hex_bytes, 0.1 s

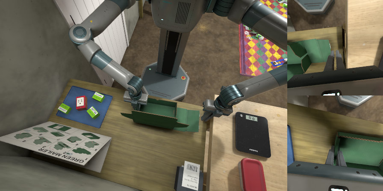R -70 877 309, -3 99 -14, 98 0 -20, 9. L 329 836 237, -13 98 -12, 97 10 -20, 8. Base. Camera 896, -3 91 42, 100 3 0

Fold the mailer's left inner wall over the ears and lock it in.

800800800800800800F1C8017FD8087F87F8805F53800800800
